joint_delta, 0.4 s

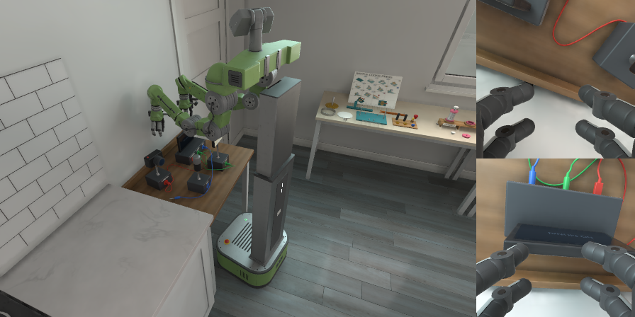R joints -15 24 35 57 114 163 12, 572 -37 245, -7 10 -99, -38 91 12, 47, tips 18 -31 146, 18 31 146, -18 31 146, -18 -32 147. L joints -3 14 50 55 111 153 62, 595 184 261, 6 7 -100, -57 82 2, 39, tips 19 28 147, 18 -27 147, -18 -27 147, -18 28 147. Torso joints 821. Base. Camera -608 1086 1111, 45 -66 -60, -83 -56 0

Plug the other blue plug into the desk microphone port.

R497484520501490510493501t500500500i500500500m500500500r500500500 L501485516505493509492501t500500500i500500500m500500500r500500500 B427523545
